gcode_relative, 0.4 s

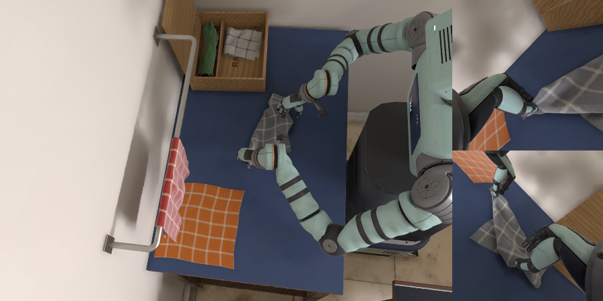R 434 -97 79, -1 8 -100, 100 2 -1, 25, tips 13 21 104, 18 58 105, 3 58 105. L 559 62 47, -2 -13 -99, -99 17 0, 0, tips 12 -29 106, 15 -41 105, 2 -42 106. Base. Camera 453 565 1364, 13 -37 -92, -99 -12 -9

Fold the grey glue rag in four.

T1 G91 G1 X6.2 Y38.0 Z-8.8 A-1.0 B-0.2 C2.2 S26.3
T1 M100 (thumb) 0.1 -1.2 0.0
T1 M100 (index) 0.0 1.1 0.0
